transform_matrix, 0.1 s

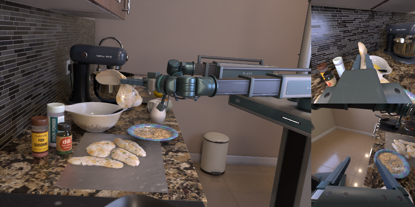R 522 -112 137, 10 87 -48, 99 -12 0, 80. L 853 13 236, 64 -77 -6, -77 -64 0, 14. Camera 1193 1077 419, -39 -89 -23, -92 38 7
right matrix: 0.059 0.993 0.102 0.522 0.472 -0.117 0.874 -0.112 0.880 -0.003 -0.476 0.137; gripper: 0.080
left matrix: 0.037 -0.767 0.640 0.853 -0.046 -0.641 -0.766 0.013 0.998 -0.001 -0.059 0.236; gripper: 0.014

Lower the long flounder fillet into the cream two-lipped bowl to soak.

right matrix: 0.058 0.993 0.102 0.522 0.471 -0.117 0.874 -0.112 0.880 -0.003 -0.475 0.137
left matrix: 0.038 -0.820 0.572 0.879 -0.055 -0.573 -0.818 -0.028 0.998 0.000 -0.067 0.234; gripper: 0.012
